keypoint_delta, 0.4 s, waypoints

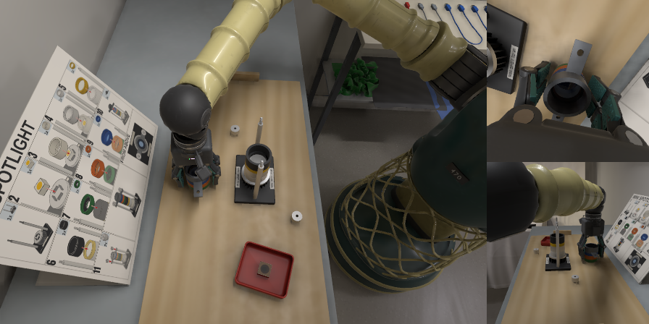R -81 609 329, 0 100 -1, -99 0 -11, 70. Camera 655, 4 85 52, 100 -5 0

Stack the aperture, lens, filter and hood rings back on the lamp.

R501510501499500500499499498
